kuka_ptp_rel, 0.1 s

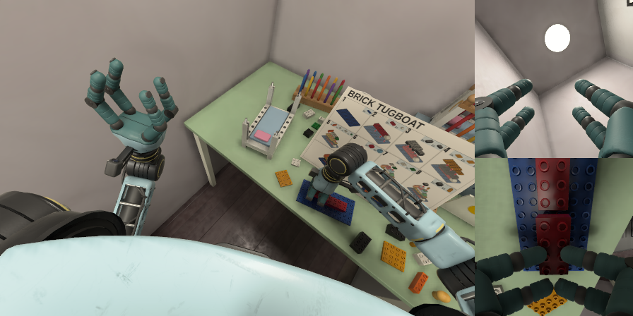R joints 28 42 -52 106 48 -91 -119, 408 -193 41, 0 0 -100, -97 23 0, 12, tips 19 -14 108, 19 14 109, -19 8 106, -19 -9 106. L joints -28 5 7 137 -9 64 98, 294 215 490, 14 -27 95, -2 -96 -27, 46, tips 19 31 131, 19 -31 131, -19 -31 131, -19 31 131. Torso joints 730. Base. Head 14 59. Camera 116 16 656, 50 13 -86, 25 -97 0

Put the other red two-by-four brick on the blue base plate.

R: PTP_REL {A1 -0.17, A2 -0.01, A3 -0.16, A4 -0.56, A5 -0.17, A6 0.61, A7 -0.29}
R: GRIP(0.0)
L: GRIP(46.5)
